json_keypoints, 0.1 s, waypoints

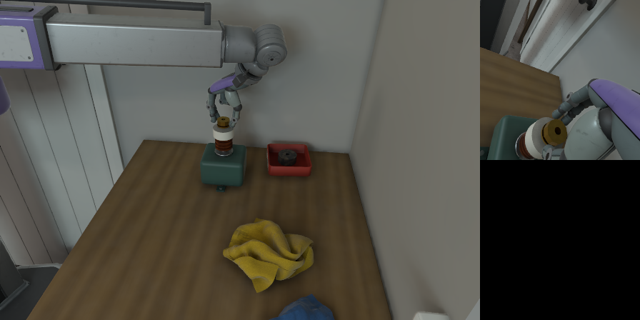R 577 436 936, 0 0 -100, -98 18 0, 37, tips 15 22 122, 24 73 123, 6 73 123, -9 31 78, -18 32 70. Camera 938 -260 1353, -34 75 -57, 91 42 1
{"arm": {"points": [576.7, 436.1, 1056.5, 604.4, 430.6, 936.4, 548.8, 440.7, 936.5], "thumb": [14.6, 21.7, 121.9], "index": [23.7, 73.1, 122.8], "middle": [6.2, 73.4, 122.7], "ring": [-8.6, 31.4, 78.0], "little": [-18.3, 32.0, 70.0]}}

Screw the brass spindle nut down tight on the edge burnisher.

{"arm": {"points": [576.3, 435.8, 1056.3, 601.7, 429.6, 936.3, 550.5, 440.8, 936.4], "thumb": [14.6, 25.7, 122.0], "index": [23.7, 71.1, 122.8], "middle": [6.2, 70.4, 122.7], "ring": [-8.6, 31.3, 77.7], "little": [-18.1, 32.3, 70.5]}}
